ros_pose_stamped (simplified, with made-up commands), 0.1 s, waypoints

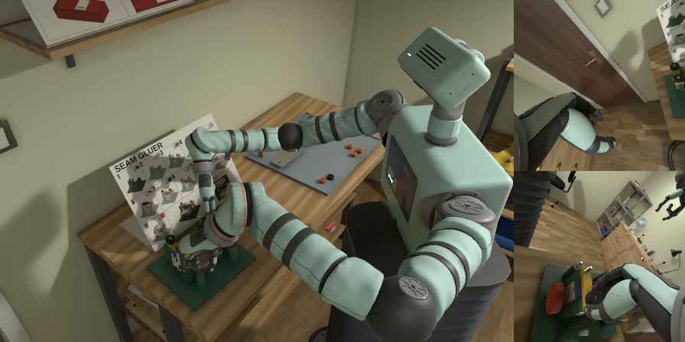R 564 -139 158, -1 1 -100, -6 100 1, 22, tips 13 22 105, 20 57 105, 5 57 106. L 558 233 347, 0 0 -100, -100 0 0, 21, tips 13 -16 104, 13 -62 105, 5 -37 62. Base. Camera 463 763 992, -3 -79 -61, -100 4 0
right_pose: {position: {x: 0.5635, y: -0.1386, z: 0.1577}, orientation: {x: 0.031, y: -1.000, z: -0.004, w: 0.003}}
right_gripper: {position: 0.0223}
right_thumb: {thumb_x: 0.0128, thumb_y: 0.0219, thumb_z: 0.1048}
right_index: {index_x: 0.0200, index_y: 0.0570, index_z: 0.1054}
right_middle: {middle_x: 0.0054, middle_y: 0.0566, middle_z: 0.1058}
left_pose: {position: {x: 0.5580, y: 0.2327, z: 0.3468}, orientation: {x: -0.707, y: 0.707, z: 0.000, w: 0.001}}
left_gripper: {position: 0.0209}
left_thumb: {thumb_x: 0.0130, thumb_y: -0.0161, thumb_z: 0.1044}
left_index: {index_x: 0.0132, index_y: -0.0624, index_z: 0.1055}
left_middle: {middle_x: 0.0050, middle_y: -0.0369, middle_z: 0.0619}
base: {forward: 0.0000, left: 0.0000, turn_left: 0.000}

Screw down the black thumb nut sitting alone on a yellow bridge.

right_pose: {position: {x: 0.5630, y: -0.1372, z: 0.1580}, orientation: {x: 0.066, y: -0.998, z: 0.000, w: 0.003}}
right_gripper: {position: 0.0068}
right_thumb: {thumb_x: 0.0127, thumb_y: 0.0246, thumb_z: 0.1047}
right_index: {index_x: 0.0200, index_y: 0.0535, index_z: 0.1053}
right_middle: {middle_x: 0.0054, middle_y: 0.0547, middle_z: 0.1056}
left_pose: {position: {x: 0.5576, y: 0.2326, z: 0.3469}, orientation: {x: -0.706, y: 0.709, z: 0.001, w: 0.001}}
left_gripper: {position: 0.0216}
left_thumb: {thumb_x: 0.0127, thumb_y: -0.0158, thumb_z: 0.1044}
left_index: {index_x: 0.0126, index_y: -0.0630, index_z: 0.1054}
left_middle: {middle_x: 0.0047, middle_y: -0.0371, middle_z: 0.0618}
base: {forward: 0.0005, left: 0.0001, turn_left: 0.000}
